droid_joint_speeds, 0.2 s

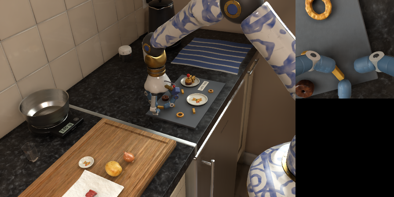R joints 27 37 -5 90 4 53 -52, 500 -259 12, 0 1 -100, 95 31 0, 28, tips 0 -22 132, 19 11 132, -19 11 132. Torso joints 533. Base. Camera 361 619 659, 16 -81 -56, -99 -14 -9

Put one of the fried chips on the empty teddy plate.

[0.00, 0.00, 0.00, 0.00, 0.00, 0.00, 0.00, 0.83, 0.000, 0.000, 0.000, -0.003, 0.001, -0.005, 0.006, 0.000, -0.006, 0.000, 0.000, 0.000, 0.00]
